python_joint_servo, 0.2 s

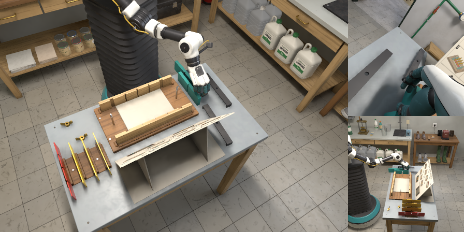R joints 40 -10 61 -24 -67 28, 651 -174 55, 0 1 -100, 94 -35 0, 28, tips 15 25 124, 24 68 125, 6 69 125, -10 40 66, -21 39 59. Torso joints 391. Base. Camera 1000 -880 970, -32 46 -83, 79 61 4
arm.servo_j([0.695, -0.178, 1.065, -0.423, -1.167, 0.480])
arm.gripper.move(0.028)
arm.move_thumb(0.015, 0.025, 0.124)
arm.move_index(0.024, 0.068, 0.125)
arm.move_middle(0.006, 0.069, 0.125)
arm.move_ring(-0.010, 0.040, 0.066)
arm.move_little(-0.021, 0.039, 0.059)
torso.move(0.391)
base.move(0.000, 0.000, 0.000)

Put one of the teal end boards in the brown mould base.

arm.servo_j([0.678, -0.188, 1.118, -0.427, -1.203, 0.464])
arm.gripper.move(0.029)
arm.move_ring(-0.010, 0.040, 0.065)
